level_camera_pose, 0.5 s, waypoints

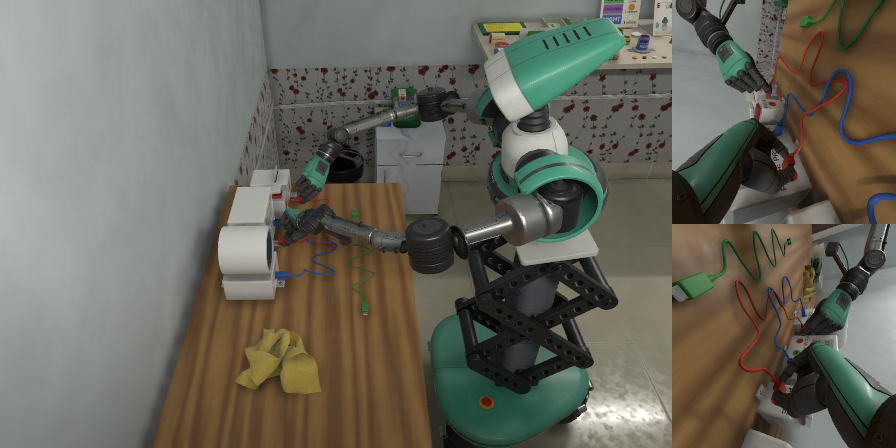R -140 1014 1398, -63 78 2, -3 0 -100, 4, tips 15 33 124, 15 61 125, 7 45 63, -10 43 56, -22 42 51. L -177 1013 1200, -63 78 4, -5 2 -100, 5, tips 15 -33 124, 16 -61 125, 6 -45 62, -10 -43 56, -22 -42 51. Base. Camera 1074, -2 62 78, 100 4 0
R465753600437578502497500400004t500500500i500500500m500500500r500500500l500500500 L456753550437578504495502400005t500500500i500500500m500500500r500500500l500500500 B500500500

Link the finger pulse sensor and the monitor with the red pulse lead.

R463758600437578503495500400000t501508498i501493498m500500501l501499501 L453758550439579506494503400000t501493498i501508498l501501500
